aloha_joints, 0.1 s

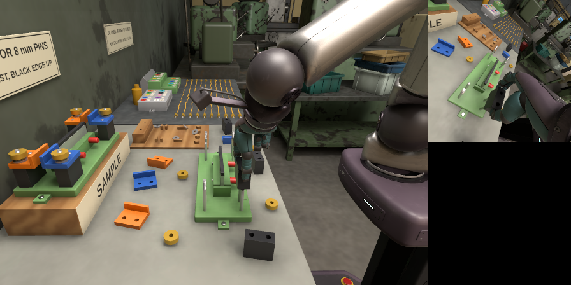R joints -60 21 -41 107 -22 71 120, 427 60 123, 1 0 -100, -1 -100 0, 49, tips 15 15 125, 24 78 126, 7 79 126, -10 43 56, -22 42 51. Torso joints 625. Base. Camera 502 531 408, -3 -90 -44, -100 2 1
[-1.055, 0.361, -0.719, 1.873, -0.388, 1.246, 2.096, 0.51, 0.015, 0.015, 0.125, 0.024, 0.078, 0.126, 0.007, 0.079, 0.126, -0.010, 0.043, 0.056, -0.022, 0.042, 0.051, 0.625, 0.000, 0.000, 0.000]

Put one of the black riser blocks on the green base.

[-1.044, 0.396, -0.710, 1.894, -0.375, 1.197, 2.108, 0.35, 0.016, 0.032, 0.122, 0.022, 0.069, 0.125, 0.006, 0.069, 0.123, -0.010, 0.043, 0.056, -0.022, 0.042, 0.051, 0.625, 0.000, 0.000, 0.000]
